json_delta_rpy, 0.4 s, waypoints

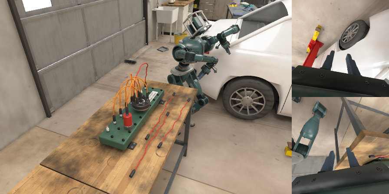R 294 -198 71, -35 -43 -83, 79 -62 -1, 36. L 319 226 220, 30 46 -84, -81 58 2, 36. Base. Camera 1363 -1761 990, -65 54 -53, 65 76 -2

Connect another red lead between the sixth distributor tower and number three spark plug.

{"right": {"position": {"x": -0.6, "y": -0.6, "z": 0.1}, "rotation": {"roll": 0.1, "pitch": -0.1, "yaw": 0.0}}, "left": {"position": {"x": -0.7, "y": -0.7, "z": 0.5}, "rotation": {"roll": 0.1, "pitch": -0.1, "yaw": 0.0}}, "base": {"forward": 6.9, "left": 4.7, "turn_left": -0.9}}
